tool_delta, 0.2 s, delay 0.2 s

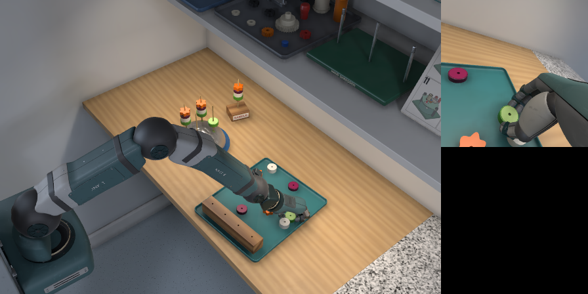R 205 1295 1033, 3 97 25, 100 -2 -3, 26, tips 15 25 124, 21 67 125, 4 65 125. Camera 1316, 0 70 72, 100 1 0

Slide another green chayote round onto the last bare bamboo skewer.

R512495477500500499486t501507499i500495499m500498500
